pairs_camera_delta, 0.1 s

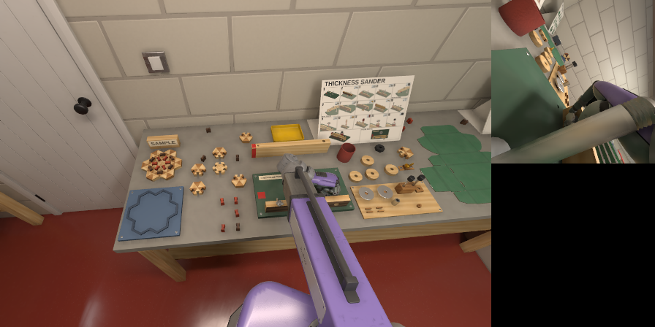R 344 123 890, 43 82 38, 89 -33 -31, 0, tips 15 34 121, 16 62 122, 7 32 71, -8 28 65, -17 31 57. Base. Camera 829, 0 -61 -80

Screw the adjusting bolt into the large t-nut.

position x=+0 y=+1 z=+1 rotation rx=-1.8 ry=-8.4 rz=+6.7 thumb thumb_x=+0 thumb_y=-1 thumb_z=+0 index index_x=+1 index_y=+0 index_z=+0 middle middle_x=+0 middle_y=+0 middle_z=+0 ring ring_x=+0 ring_y=+0 ring_z=+1 little little_x=+0 little_y=-1 little_z=+1 | base forward=+0 left=+0 turn_left=+0.0
